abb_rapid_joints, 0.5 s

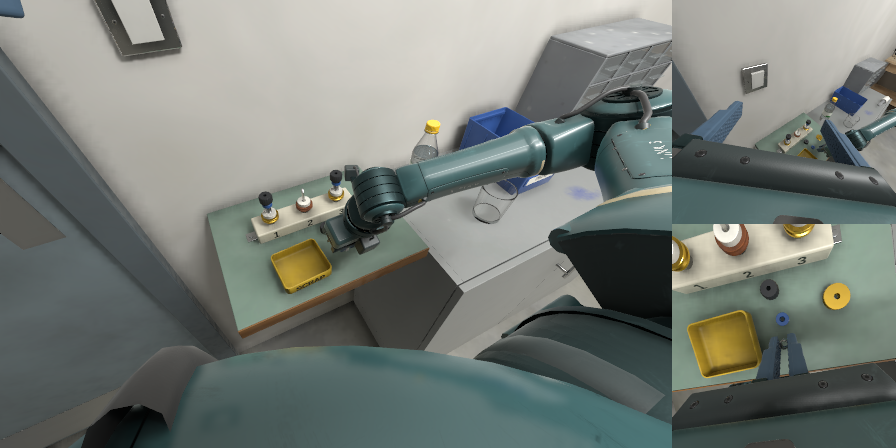R joints 78 59 -103 128 -131 69 78, 404 -217 45, 36 1 -93, 0 -100 -1, 11. L joints 81 48 -36 127 -104 71 26, 435 90 476, 67 -67 -33, -73 -68 -10, 110. Torso joints 437. Base. Head -27 49. Camera 98 -36 512, 58 -30 -75, -46 -89 0
T_ROB_R: MoveAbsJ [78.1,59.5,-103.3,127.5,-130.7,69.1,77.8], vmax, fine, tool0;
T_ROB_R: g_MoveTo 11.5;
T_ROB_L: MoveAbsJ [80.7,47.6,-35.5,127.2,-103.7,71.5,26.4], vmax, fine, tool0;
T_ROB_L: g_MoveTo 110.0;
Set_torso [436.7];
Set_base [0.0,0.0,0.0];
Set_head [-27.2,48.9];

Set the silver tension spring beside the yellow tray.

T_ROB_R: MoveAbsJ [74.5,58.8,-104.6,125.9,-135.0,67.0,79.3], vmax, fine, tool0;
T_ROB_R: g_MoveTo 6.7;
T_ROB_L: MoveAbsJ [80.8,47.5,-35.6,127.2,-103.7,71.5,26.4], vmax, fine, tool0;
Set_base [0.1,0.0,0.0];
